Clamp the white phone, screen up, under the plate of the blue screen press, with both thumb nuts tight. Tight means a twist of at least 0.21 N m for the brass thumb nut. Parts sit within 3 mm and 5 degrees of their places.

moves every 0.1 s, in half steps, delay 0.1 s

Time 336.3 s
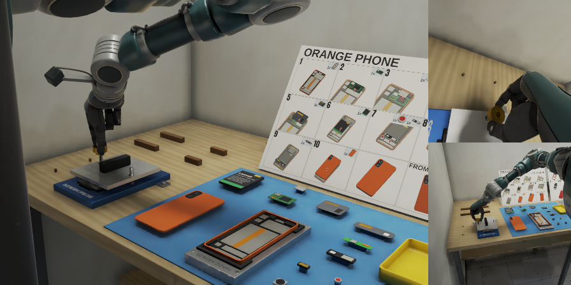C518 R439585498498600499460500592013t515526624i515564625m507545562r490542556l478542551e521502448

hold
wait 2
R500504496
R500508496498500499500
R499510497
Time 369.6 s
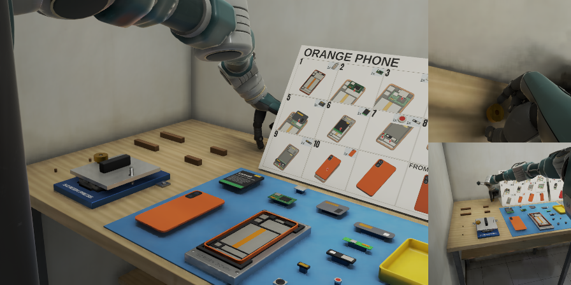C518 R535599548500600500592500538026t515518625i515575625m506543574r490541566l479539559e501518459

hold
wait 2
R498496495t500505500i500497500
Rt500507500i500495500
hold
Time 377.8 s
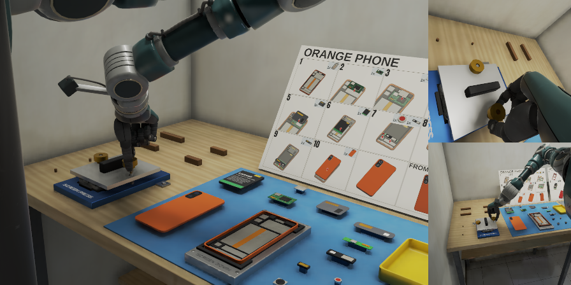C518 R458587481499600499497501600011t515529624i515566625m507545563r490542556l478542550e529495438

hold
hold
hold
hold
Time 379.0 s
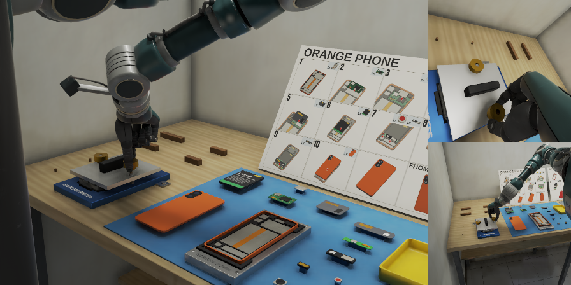C518 R458587481498600498497502600011t516529624i515567626m507545563r490543556l478542550e529495438

hold
R499502497
hold
Rt501517495
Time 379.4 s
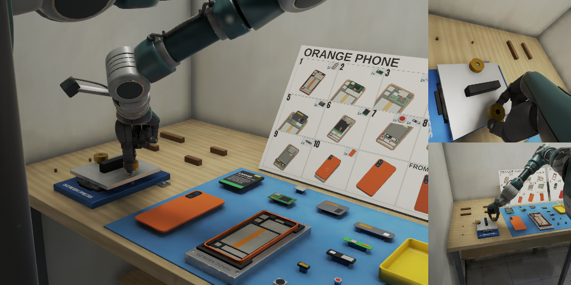C518 R458588481498600498497502600011t516529624i515567626m507545563r490543556l478542550e529495438

R500500496
R500502496
hold
R497502497
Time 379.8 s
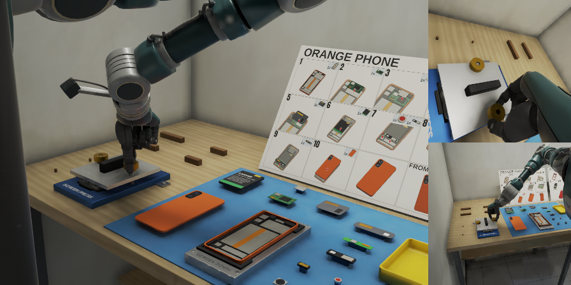C518 R458588481498600498498502600011t516529624i515567626m507545563r490543556l478542550e529495438

hold
hold
hold
R499500497
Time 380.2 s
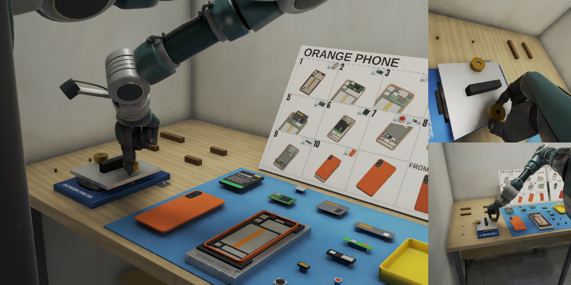C518 R458589481498600498498502600011t515530624i515567626m507545563r490543556l478542550e529496439

hold
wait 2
R500500496
hold
R499502497
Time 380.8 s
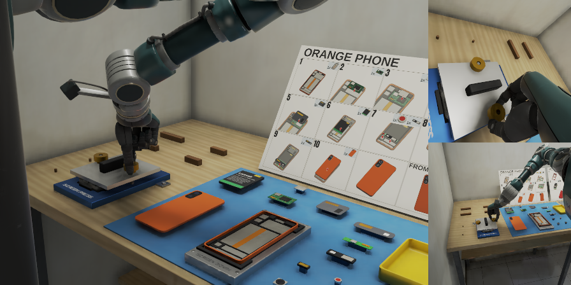C518 R458589481498600498498502600011t515530624i515567626m507545563r490543556l478542550e529496439

hold
R498500495
R498502495
hold
R500500496
hold
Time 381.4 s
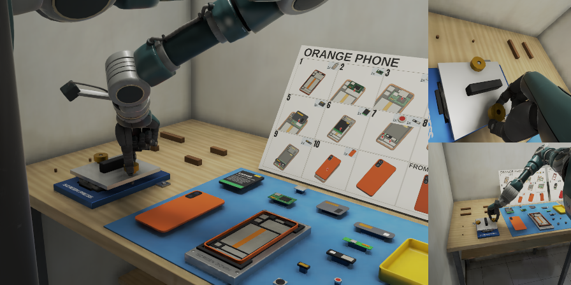C518 R458589481498600498498502600011t515530624i515567626m507545563r490543556l478542550e529496439

R497502497
hold
R499502497
hold
R499500497
R499498497
R500496496
R500498496
R500500496
R501502498
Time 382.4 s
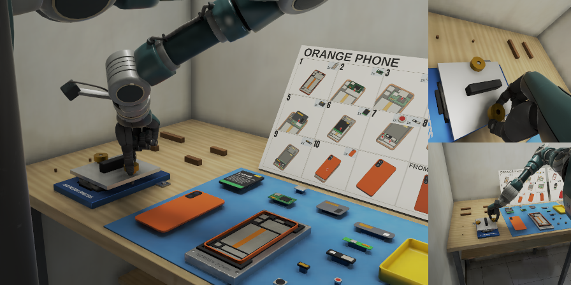C518 R458589481498600498497502600011t515530624i515567626m507545563r490543556l478542550e529496439

hold
R500502496
hold
R497500497
R499498497
hold
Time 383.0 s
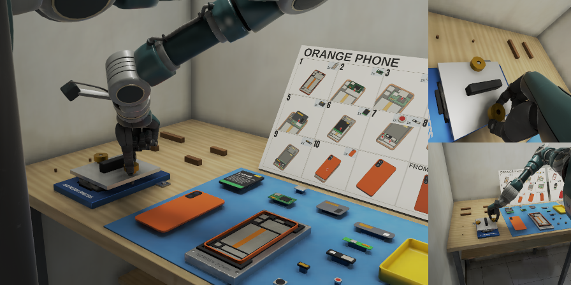C518 R458589481498600498498502600011t515530624i515567626m507545563r490543556l478542550e529496439

R501500498
hold
R501502498
R499502497
R498500499
R500498500
Ri503481494
R501496498
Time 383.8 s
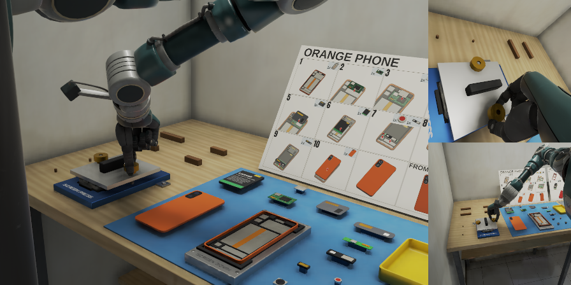C518 R458589481498600498497502600011t515529624i515566626m507545563r490543556l478542550e529496439

hold
hold
R501498496
R501500496
R501502498
R500504496
R500504496
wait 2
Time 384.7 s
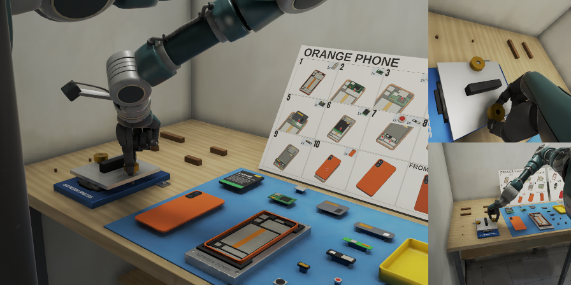C518 R458589481498600498497502600011t516529625i516566625m507545563r490543556l478542550e529496439

hold
hold
R500502496
hold
R500500496
hold
R500498494
hold
R498500495
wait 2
R500502496
R498502495
R497498492
hold
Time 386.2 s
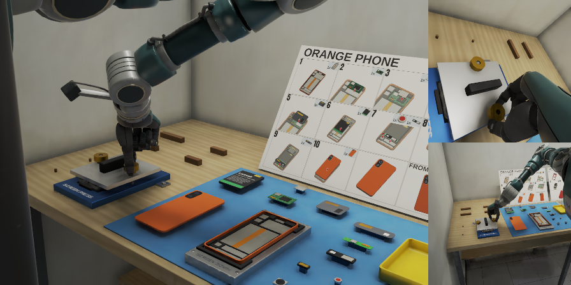C518 R458589481498600498498502600011t515529625i516566625m507545563r490543556l478542550e529496439

R497500497
R497502497
hold
hold
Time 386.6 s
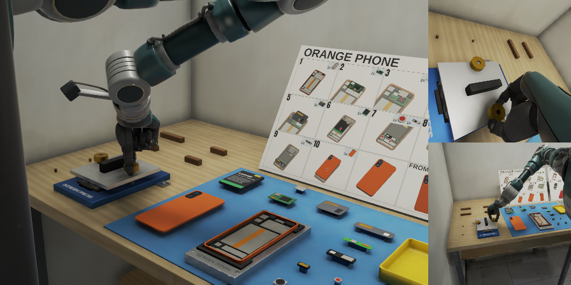C518 R458589481498600498498502600011t515530624i516567626m507545563r490543556l478542550e529496439

R496500494
R495498496
R496500499
hold
R496500499500498500500
R496502499
hold
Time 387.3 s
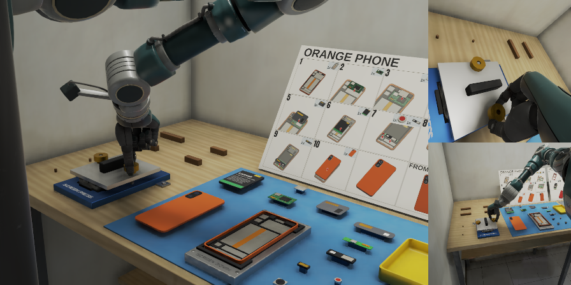C518 R458589481498600498497502600011t515530624i516567625m507545563r490543556l478542550e529496439

R494498498
R496498499
R498498499500500500500
R498500499
hold
R498502499
R496502499
R494500498
R497498501
hold
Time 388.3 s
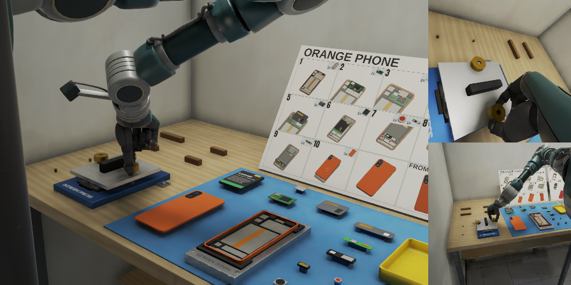C518 R458589481499600498497502600011t515529625i516566625m507545563r490543556l478542550e528496439

hold
R498500499
R500502500
R498502499
R496500500
R497498501
R500498500
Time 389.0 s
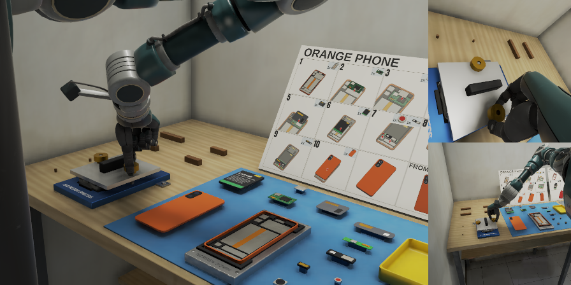C518 R458589481499600498497502600012t515529625i516566625m507545563r490543556l478542550e529496439

Rt503518495
R500500500
hold
R501502498
R498502499
R498498499
R500498500
R503498499
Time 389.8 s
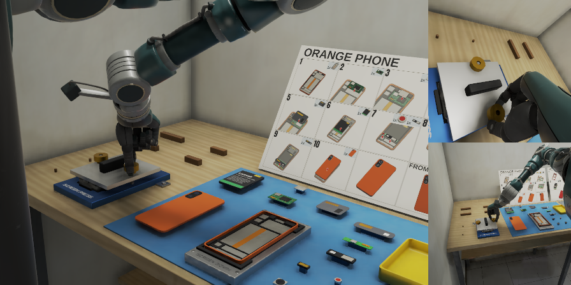C518 R458589481499600498497502600012t516528625i516565625m507545563r490543556l478542550e529496439

R503500499
R501502498
hold
R501502498
hold
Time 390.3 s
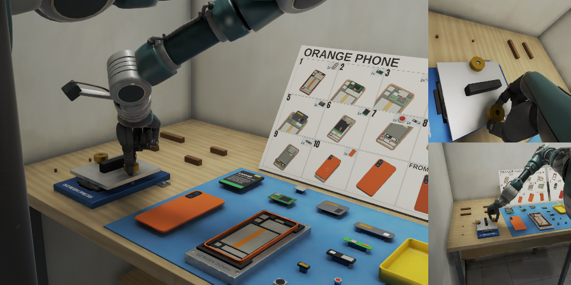C518 R458589481498600498497502600012t516528625i516565625m507545563r490543556l478542550e529496439

R501498498
R501498496
R501500496
R500502496
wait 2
R501502496
R500500494
R500498494
R500500496
hold
R498502495
